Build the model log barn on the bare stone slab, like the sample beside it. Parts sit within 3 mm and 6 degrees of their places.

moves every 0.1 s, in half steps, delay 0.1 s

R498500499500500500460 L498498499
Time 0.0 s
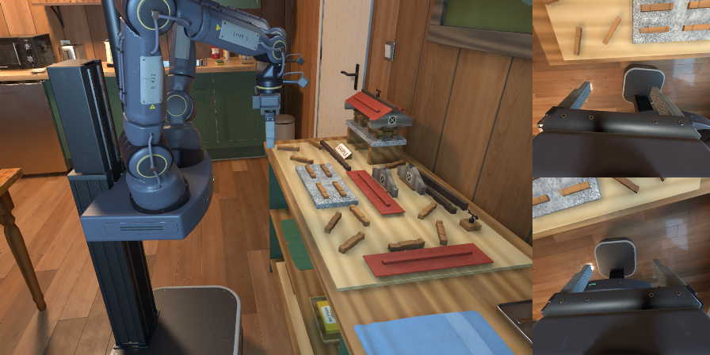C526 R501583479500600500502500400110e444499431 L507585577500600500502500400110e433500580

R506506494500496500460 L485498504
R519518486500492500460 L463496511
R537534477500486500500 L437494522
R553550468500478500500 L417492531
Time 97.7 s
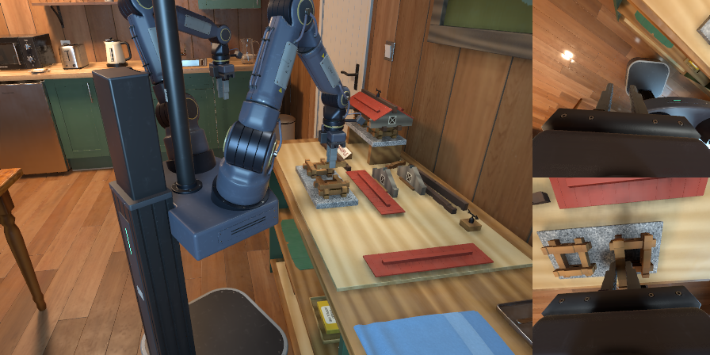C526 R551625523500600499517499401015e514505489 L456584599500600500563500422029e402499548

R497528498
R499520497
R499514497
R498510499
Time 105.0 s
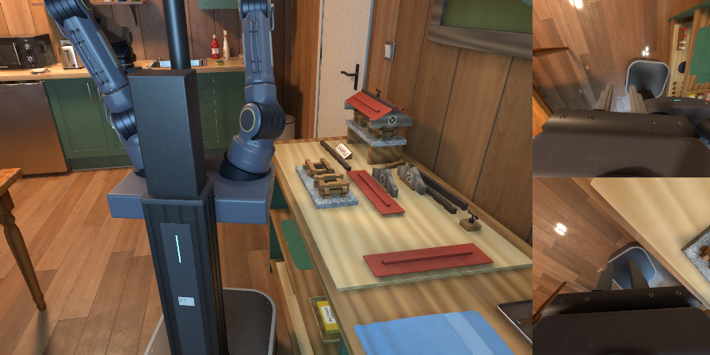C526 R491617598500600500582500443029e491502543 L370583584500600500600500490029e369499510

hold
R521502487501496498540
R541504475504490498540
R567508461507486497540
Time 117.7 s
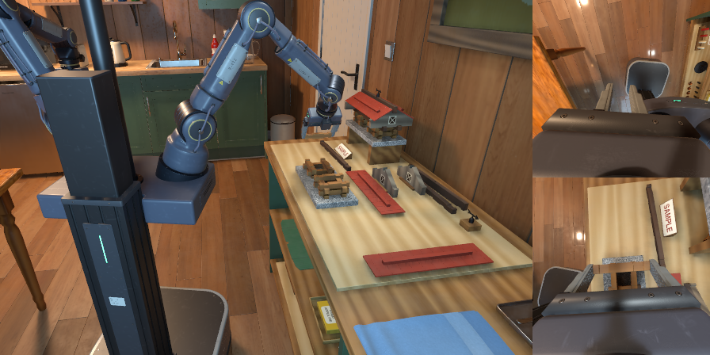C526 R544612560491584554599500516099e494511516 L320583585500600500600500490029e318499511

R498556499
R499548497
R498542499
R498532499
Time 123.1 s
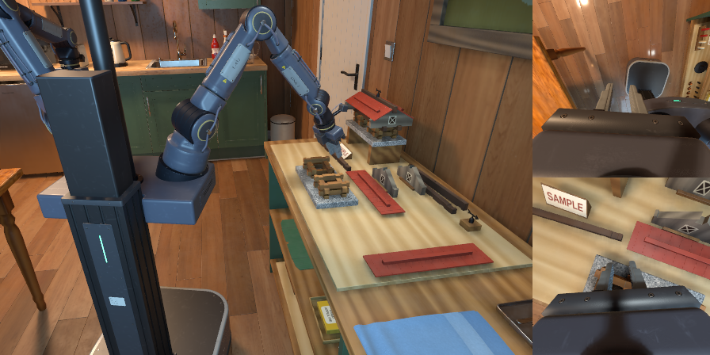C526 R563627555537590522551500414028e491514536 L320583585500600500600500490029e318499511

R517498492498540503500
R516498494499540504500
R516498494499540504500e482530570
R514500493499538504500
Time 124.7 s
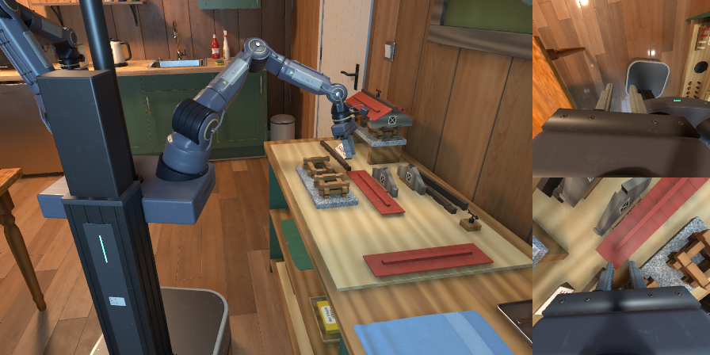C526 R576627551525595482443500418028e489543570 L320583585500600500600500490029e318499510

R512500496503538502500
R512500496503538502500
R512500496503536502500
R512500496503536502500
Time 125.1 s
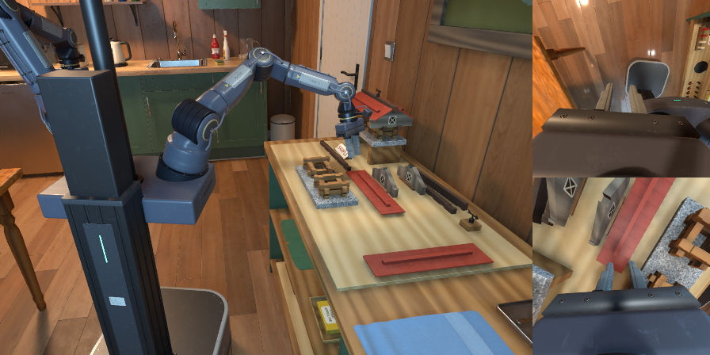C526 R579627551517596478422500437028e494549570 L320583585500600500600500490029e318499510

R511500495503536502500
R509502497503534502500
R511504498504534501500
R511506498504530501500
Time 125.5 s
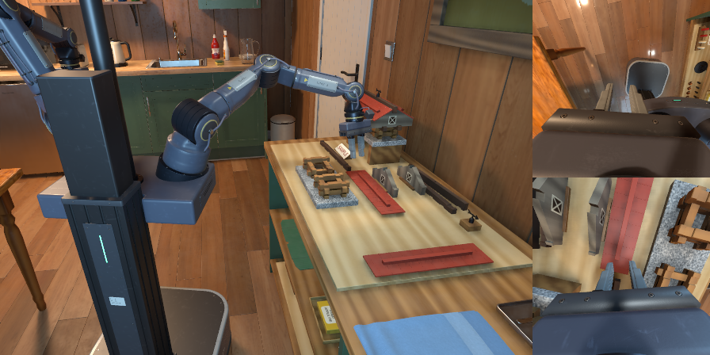C526 R581628550510597476409499459028e500554567 L320583585500600500600500490029e318499510

R508506498504528501500
R506506499503524499500
R504506498502518501500
R504510498502514501500
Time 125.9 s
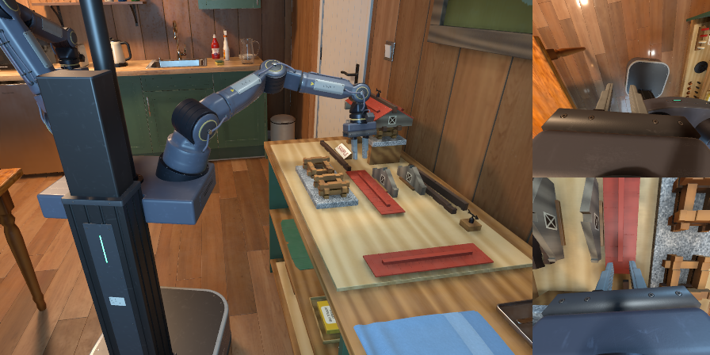C526 R583629550505597477403500477028e504558565 L320583585500600500600500490029e318499510

R503512499503510499500
R501514498501506498500
R499512497
R498510499500502500500
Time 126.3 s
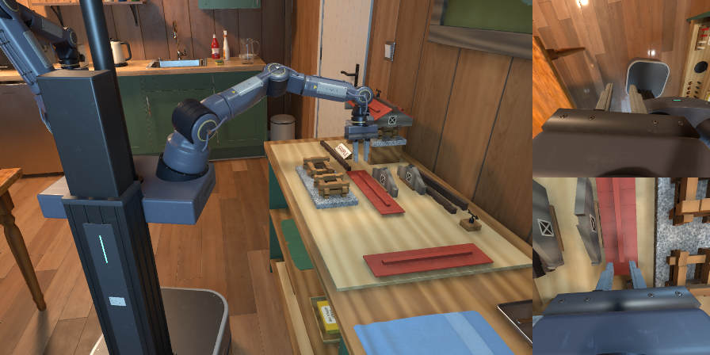C526 R584632550504597477401500483028e505560564 L320583585500600500600500490029e318499510

R498506499
R498504499
R499502497
hold
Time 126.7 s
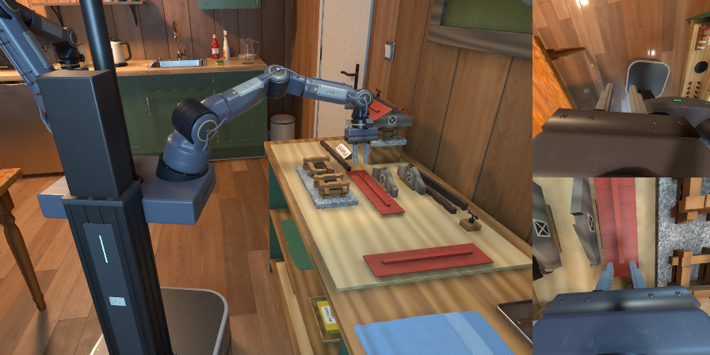C526 R584634550503597478401500484028e506561564 L320583585500600500600500490029e318499510

hold
hold
R498510496
R497522493e499516504
R498534489e502524504
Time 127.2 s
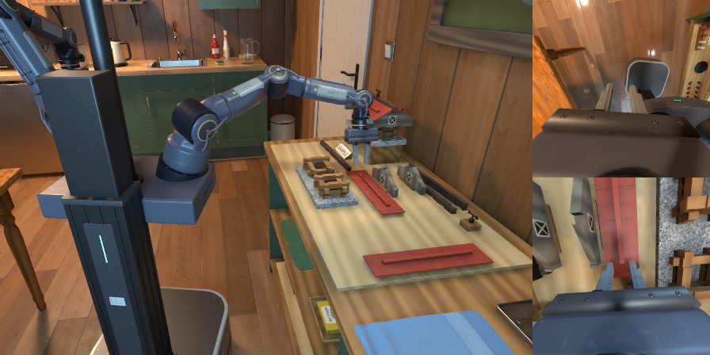C526 R584636550503597478401500484028e506563564 L320583585500600500600500490029e318499510

R499536487
R500534490
R500526493
R499514497
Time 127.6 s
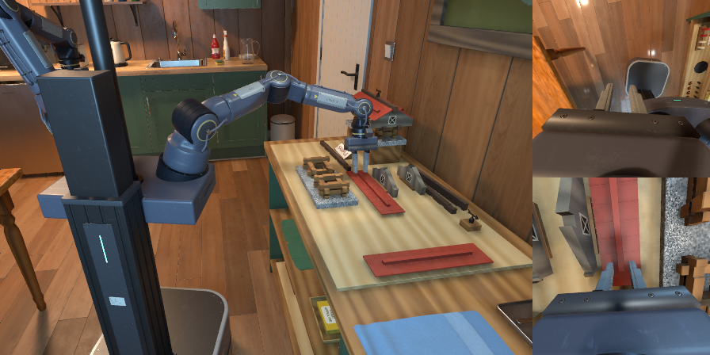C526 R584643548503597477401500484028e507567564 L320583585500600500600500490029e318499510

hold
R498498499
R498498499500498500472
hold
hold
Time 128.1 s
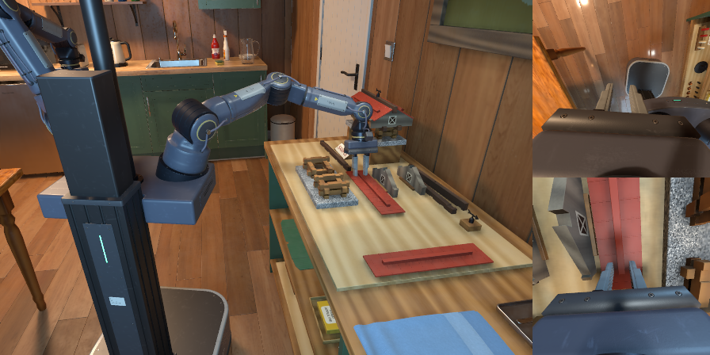C526 R584645548503597477401500483028e507567564 L320583585500600500600500490029e318499510

hold
hold
hold
R497494498
R497478498
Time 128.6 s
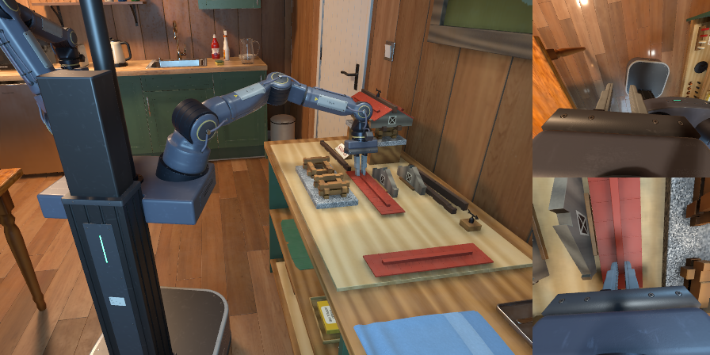C526 R584645548503597477401500483011e507567564 L320583585500600500600500490029e318499510

R498456499
R498436499
R493428500500498500500
R480428508500494500500
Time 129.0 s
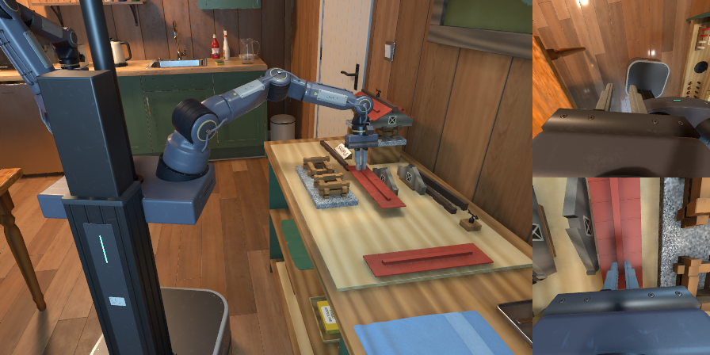C526 R584635548504597478401500483011e505560564 L320583585500600500600500490029e318499510

R463432519500488500500e457450524
R442448533502480501500e437448537
R423466542502474501500e419444542
R410482548502468501500e413446540
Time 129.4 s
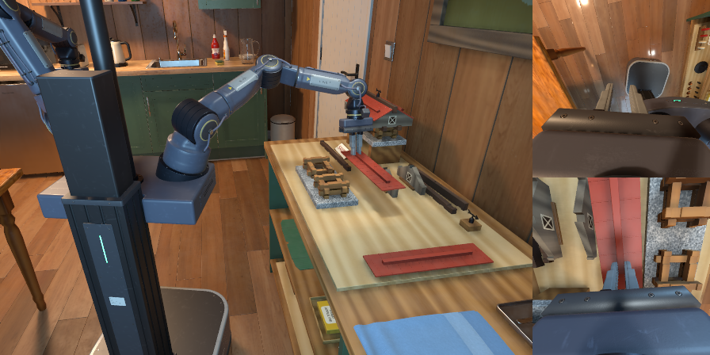C526 R575623553506598480404500472011e493548570 L320583585500600500600500490029e318499511

R403492550502466501500e407448534
R403498550503466502500e410454526
R407500553503468502500
R409500557503466502500
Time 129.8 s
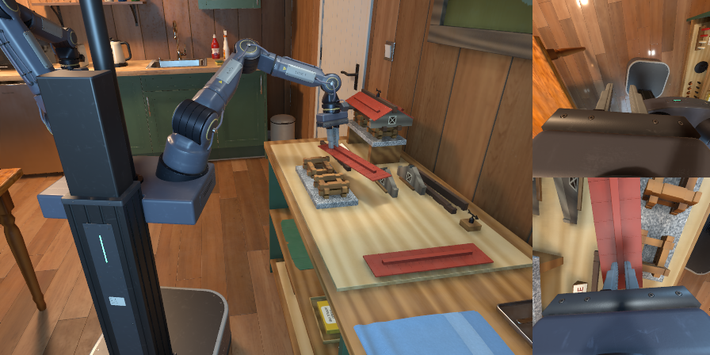C526 R556622564510598484414500450011e474538576 L319583585500600500600500490029e318499510

R411500561502464504500
R423498564502462504500
R434500566502462504500
R447500568502462504500e456490504
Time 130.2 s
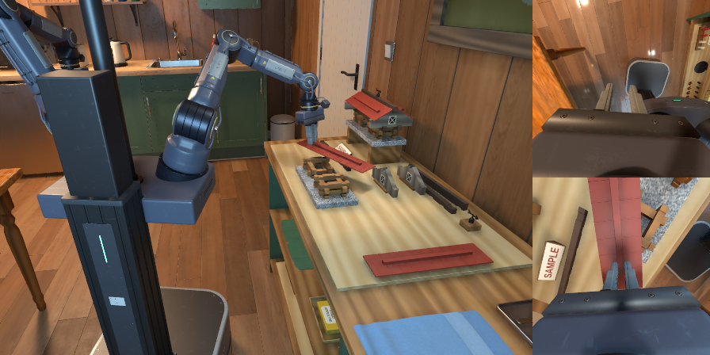C526 R538622578511599489430500428011e460531576 L319583585500600500600500490029e318499510

R457500567503464502500
R465500573503462502500
R474500571502462504500
R480500569502464504500
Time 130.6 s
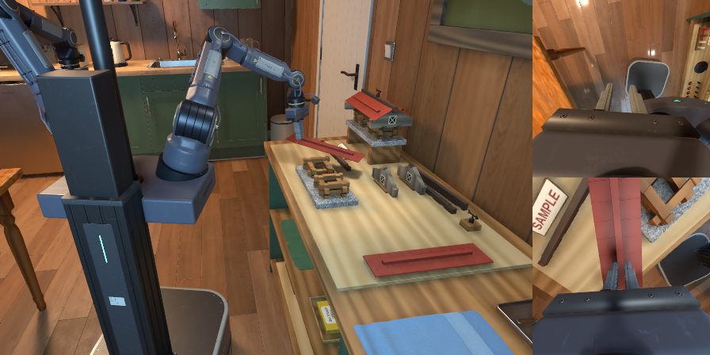C526 R530623592511599494452500412011e455530577 L319583585500600500600500490029e318498510

R483500568501466503500
R487502559501470503500
R489502548501474503500
R491502538502480501500e502514508
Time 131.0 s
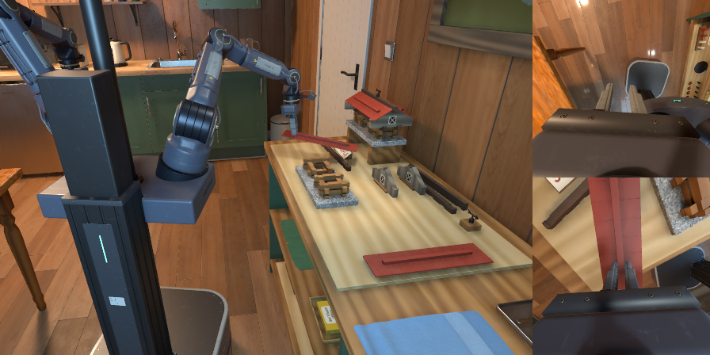C526 R526623606509600497475499403011e457533578 L319583585500600500600500490029e318498510

R493502532502484501500e499514509
R494504523502488501500
R496506517500492500500
R498506511501494498500
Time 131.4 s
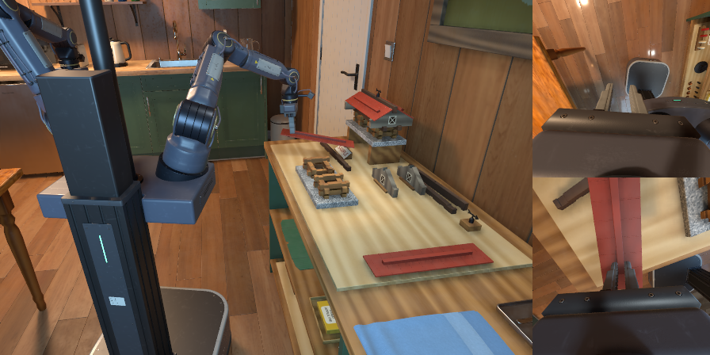C526 R525625613508600498486500401011e457535580 L319583585500600500600500490029e318498510

R498506506501496498500
R499506502
R498506499
R499504497500500500500
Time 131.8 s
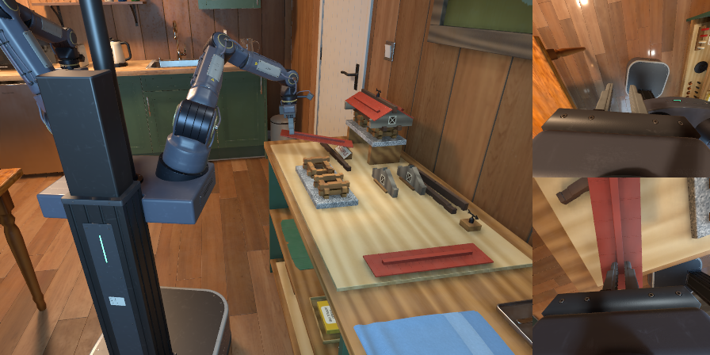C526 R525626614509600499488500401011e457536580 L319583585500600500600500490029e318498510

hold
R501500498
hold
hold
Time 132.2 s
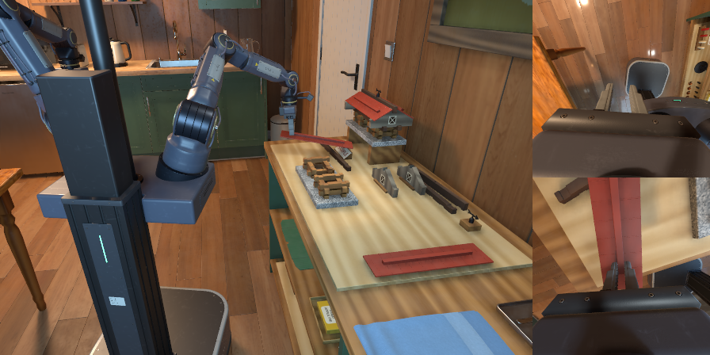C526 R525627614509600499488500401011e457536580 L319583585500600500600500490029e318498510

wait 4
R502498497
hold
hold
hold
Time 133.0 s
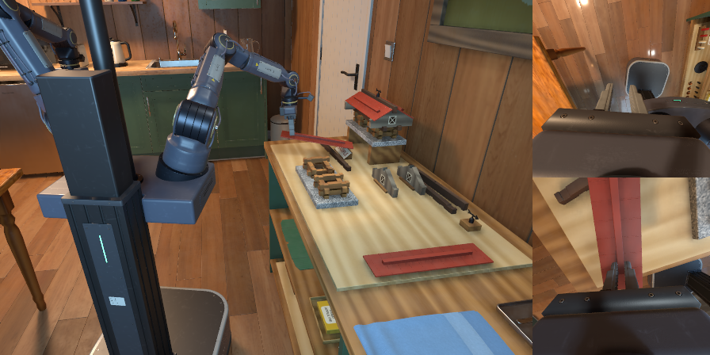C526 R525627614509600499488500401011e457536580 L319583585500600500600500490029e318498510

R519500496
R543500493
R560502490
R567502490
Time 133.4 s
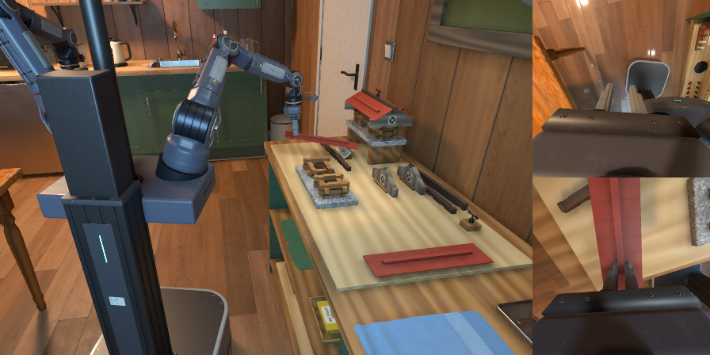C526 R533627613508600499488500401011e464538580 L319583585500600500600500490029e318498510

R569504491
R570504489
R570502489
R570502489e555540494
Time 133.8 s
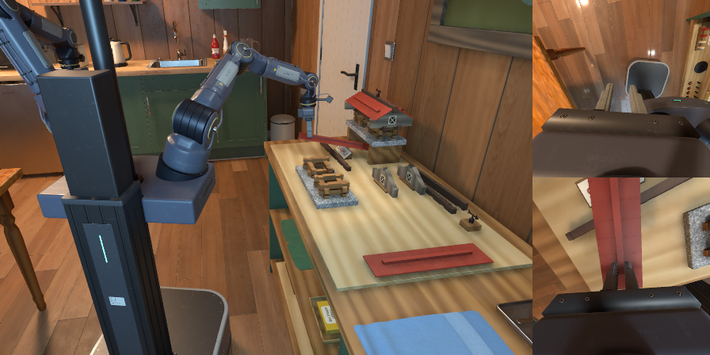C526 R547629611508600499488500401011e476545579 L319583585500600500600500490029e318498510

R570502489
R570504489
R569502491
R569504491
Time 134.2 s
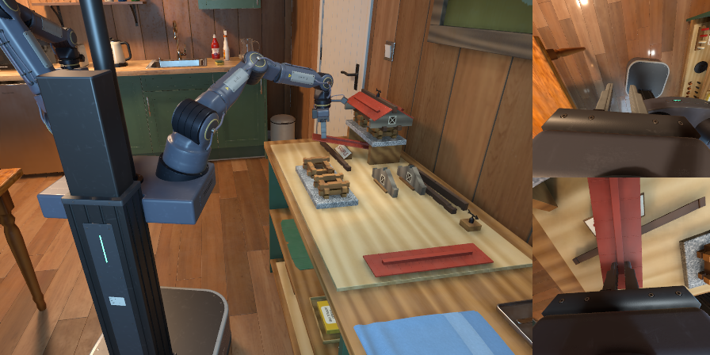C526 R562630609508600499488500401011e489554576 L319583585500600500600500490029e318499510

R569502491
R563502492
R548504494
R532506495
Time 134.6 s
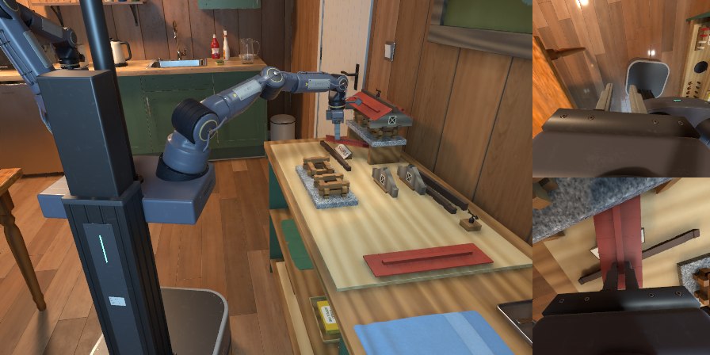C526 R575631608508600498488499401011e504566567 L320583585500600500600500490029e318499510

R514510497
R496512495501498498500
R479508495501496498500
R468498493499494497500
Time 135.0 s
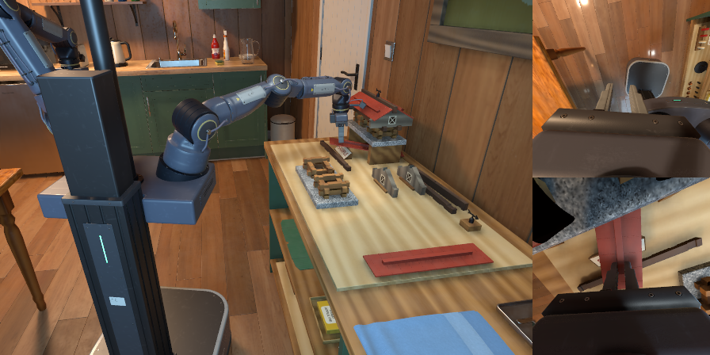C526 R575634607508600500490500401011e503566568 L320583585500600500600500490029e318499510

R463494490498492499500
R463496487500492500500
R463498487500494500500e460466524
R463498490498494499500
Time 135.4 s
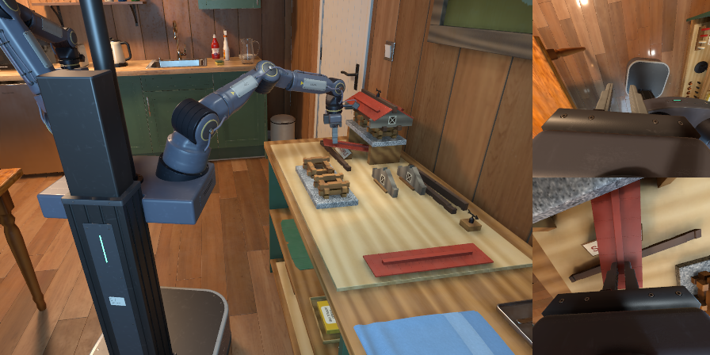C526 R568634605509600500495500400011e494557573 L320583585500600500600500490029e318499510

R463496490498492499500
R463496490500492500500
R463496490500494500500
R463498490500494500500
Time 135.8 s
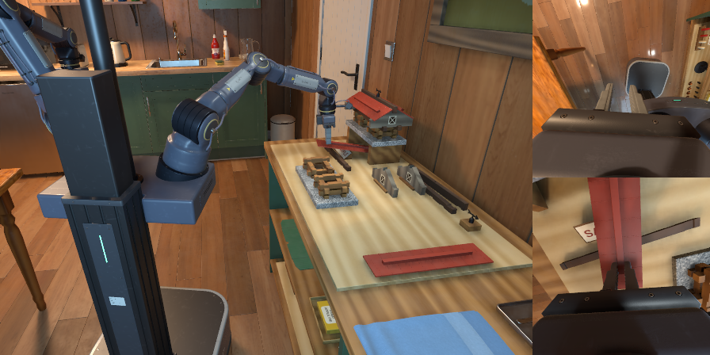C526 R561634603509600500500500400011e487550576 L320583585500600500600500490029e318498510

R466494489500492500500
R465492488501492503500
R465488488499492504500
R466486489499492504500
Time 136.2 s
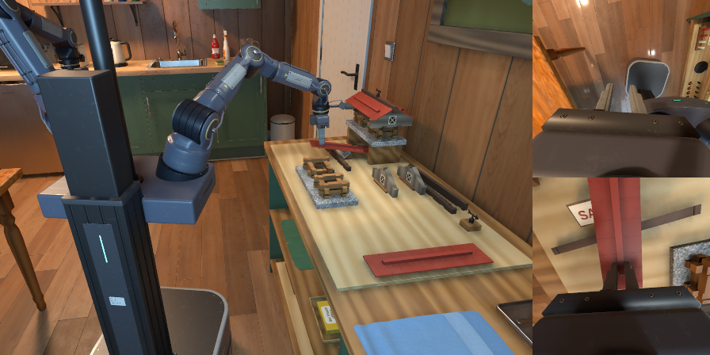C526 R553633601507600500506500400011e482544576 L319583585500600500600500490029e318498510

R468484490500492507500
R471480490499494509500
R475478490498494511500
R478478493498494511500
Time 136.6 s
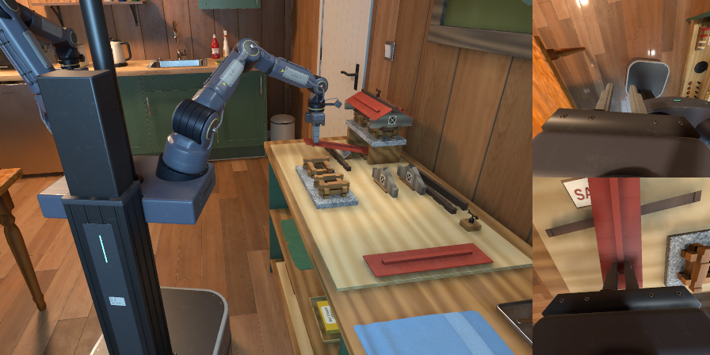C526 R547629600500600500511500401011e480539574 L319583585500600500600500490029e318498510

R483478493498496511500
R487476494500496510500
R491476496500496510500e508500496
R491478496498496511500
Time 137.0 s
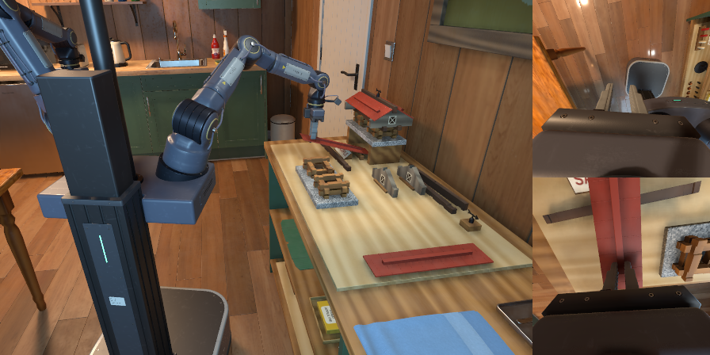C526 R544625599493600499514500401011e481538573 L319583585500600500600500490029e318499510

R489482495499496509500
R492486494499498504500
R493496496
R495504497501500496500
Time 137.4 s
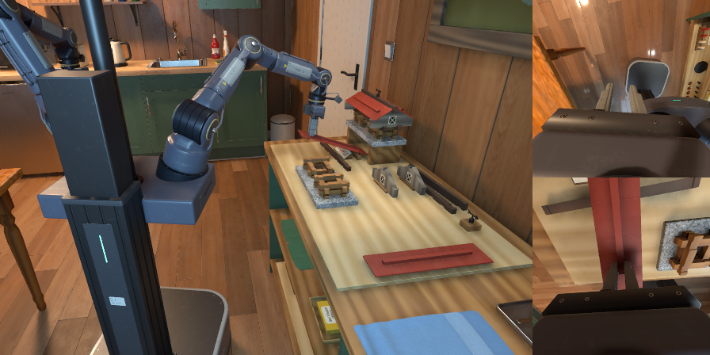C526 R543622598488599498516500401011e481537572 L319583585500600500600500490029e318499510

R497508498503500492500
R497508498501500491500
R496508499501500491500
R495508497502500489500
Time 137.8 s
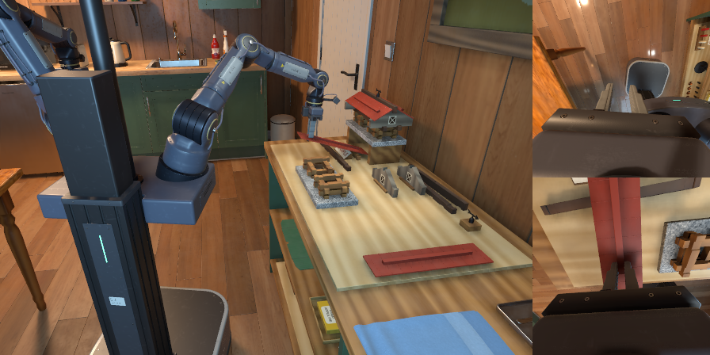C526 R542625598494600499516500401011e478536573 L319583585500600500600500490029e318499510

R495506497502500489500
R492508497502500489500
R494508498502498489500
R494508498501500491500
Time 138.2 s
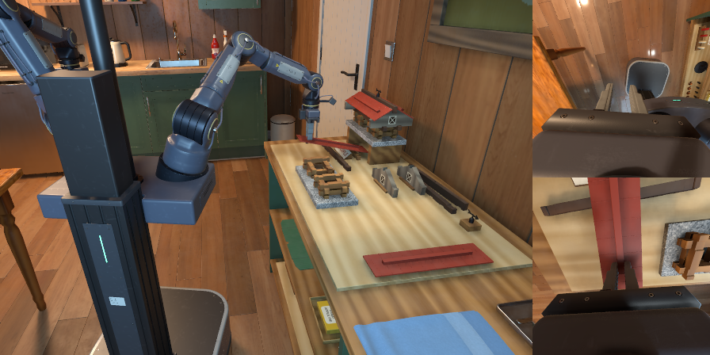C526 R541627598501600500516500401011e474534573 L319583585500600500600500490029e318499510

R494506498501500491500
R494506498501500491500
R495504497500500493500
R497502498501500496500
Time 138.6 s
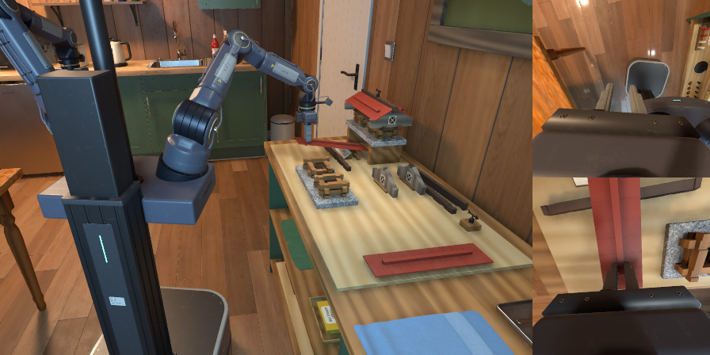C526 R540628598506600501516500401011e471533574 L319583585500600500600500490029e318499510

R499502497501500496500
R498500499
hold
R498500499501500498500
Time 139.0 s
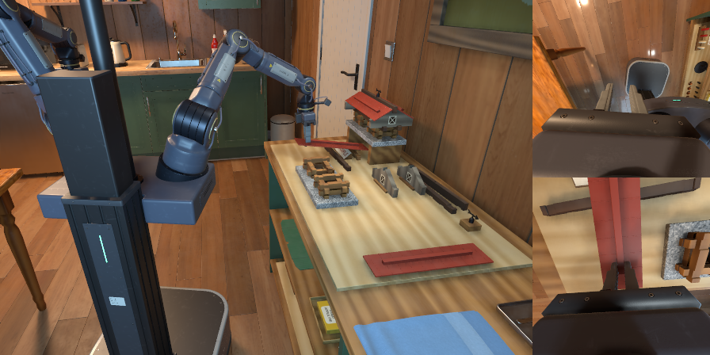C526 R540629598508600501516500401011e470533574 L319583585500600500600500490029e318499510

hold
hold
hold
R480494494
R458490491
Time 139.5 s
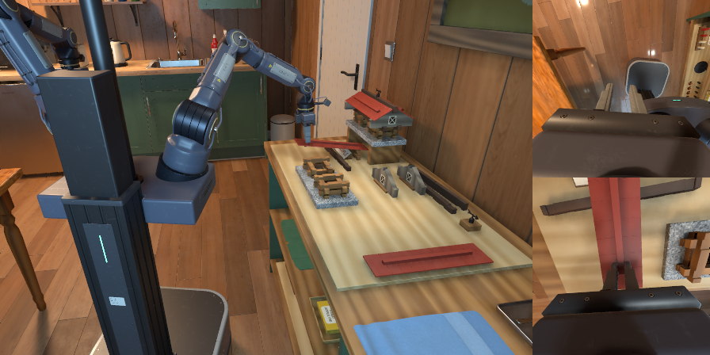C526 R539629598508600501516500401011e469532574 L319583585500600500600500490029e318499510

R440486489e451470494
R437484486e448468491
R457476474501508498500e461468486
R482470459499518497500
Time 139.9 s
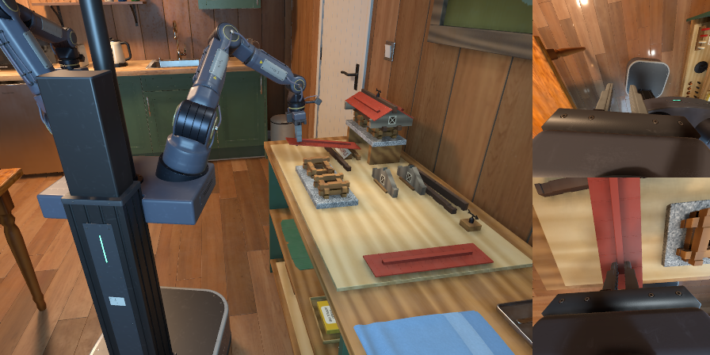C526 R528627595509600502516500401011e460525572 L319583585500600500600500490029e318499510

R503474442499526497500
R513482431499530497500
R517486422501534496500
R518488420501536496500
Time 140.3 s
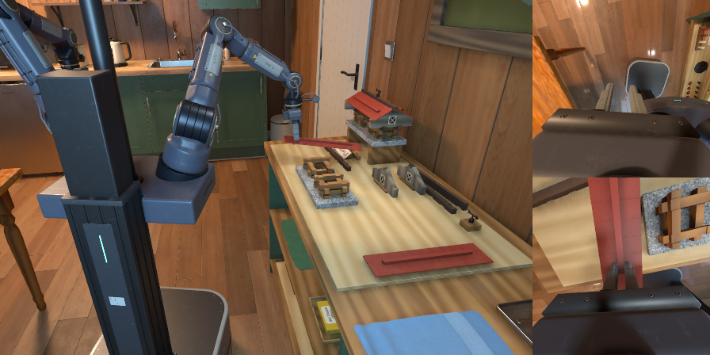C526 R528622583511599500496500400011e458520568 L319583585500600500600500490029e318499510

R519490419499538497500
R523492416498540496500e508500498
R529492418498538496500e513506502
R535490420498536496500
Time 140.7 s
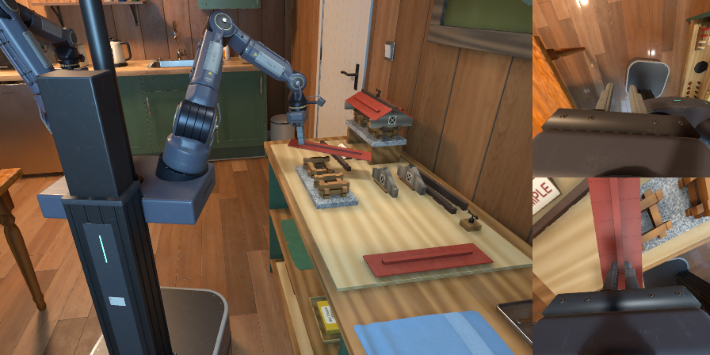C526 R533620566513599496468500405011e461519566 L319583585500600500600500490029e318499510

R544490421498536496500
R551490421498538496500
R563490422496540495500
R572490426496538495500
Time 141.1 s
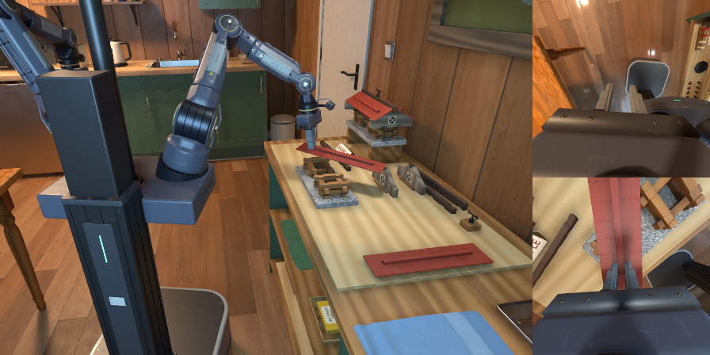C526 R542619550513599491444500417011e470522566 L319583585500600500600500490029e318499510

R581490429496536495500
R586490433498534496500e577544497
R591490433498534496500e582550490
R590492435498534496500e584554482
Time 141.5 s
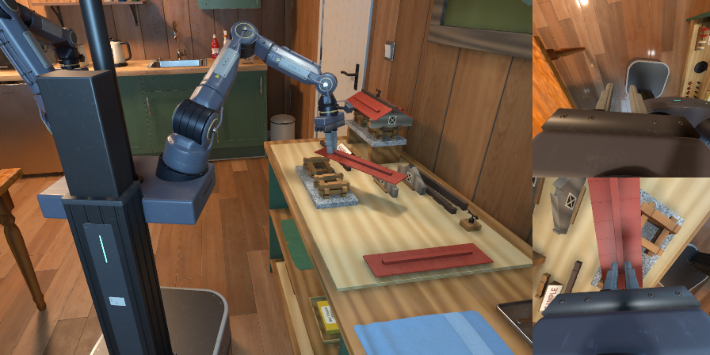C526 R560617535512598485424499435011e486531564 L319583585500600500600500490029e318498511

R590494435496534495500
R589498437496534495500
R580514443498530496500
R570532450497526498500
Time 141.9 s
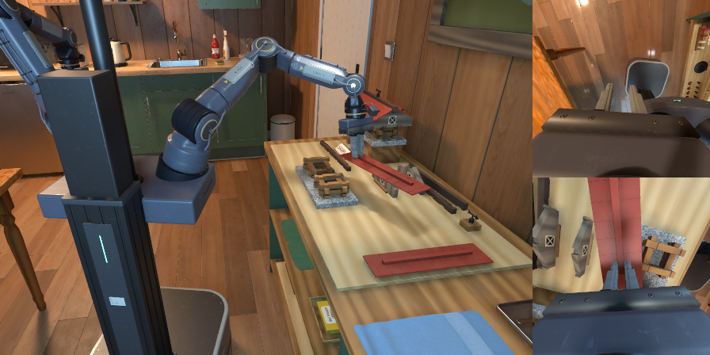C526 R579617522509598481410500456011e503543557 L320583585500600500600500490029e318498511

R547552466498518499500
R522564481499510497500
R508568491e519546501
R501562496e510540507
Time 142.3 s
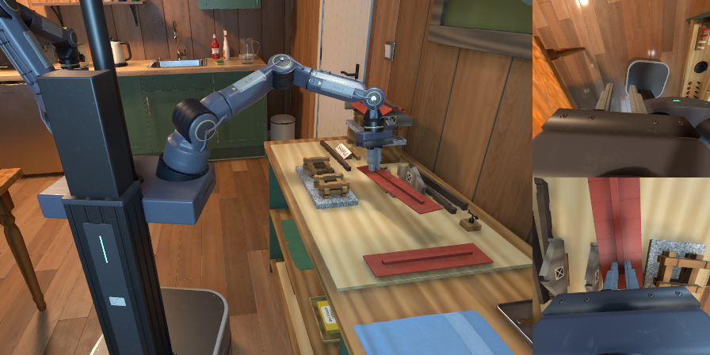C526 R588629516507597479406500467011e512554554 L320583585500600500600500490029e318499511

R498552499e509532504
R498542499e505524503
R497532498
R498524499
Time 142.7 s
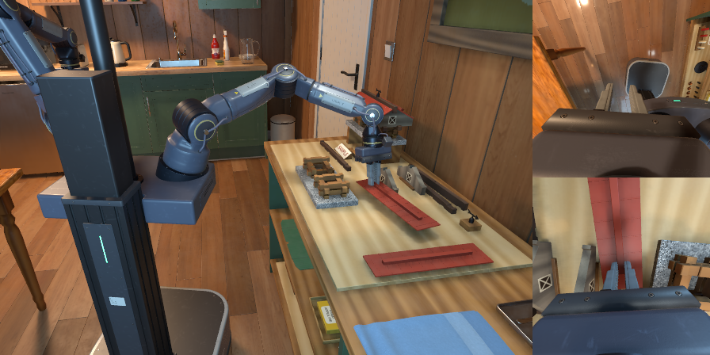C526 R588640516508597479406500467011e513560554 L320583585500600500600500490029e318499511

R498516499
R498510499
R498506499
R497506498
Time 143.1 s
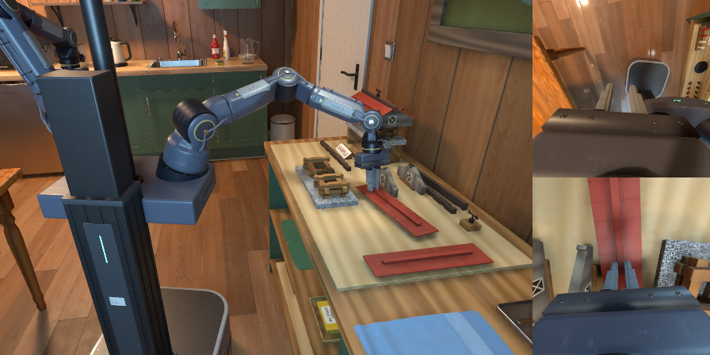C526 R588644516508597479406500467011e513562554 L320583585500600500600500490029e318499511

hold
R498500499
R498500499499500502500
hold
